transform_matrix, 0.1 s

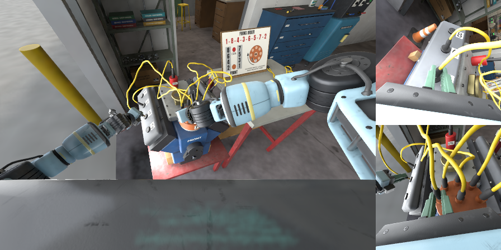R 540 26 980, 68 37 -63, 48 -88 1, 14. L 623 284 870, 81 -8 -58, 41 -64 65, 14. Base. Head 0 52. Camera 115 0 1415, 62 0 -79, 0 -100 0
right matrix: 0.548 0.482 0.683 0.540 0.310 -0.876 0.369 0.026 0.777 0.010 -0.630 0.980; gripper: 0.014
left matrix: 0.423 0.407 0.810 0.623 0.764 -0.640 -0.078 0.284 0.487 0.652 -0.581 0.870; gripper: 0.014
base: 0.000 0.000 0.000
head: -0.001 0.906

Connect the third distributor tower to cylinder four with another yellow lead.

right matrix: 0.549 0.481 0.684 0.540 0.310 -0.876 0.369 0.025 0.777 0.010 -0.630 0.975; gripper: 0.000
left matrix: 0.422 0.407 0.810 0.624 0.765 -0.639 -0.078 0.280 0.486 0.653 -0.581 0.866; gripper: 0.000
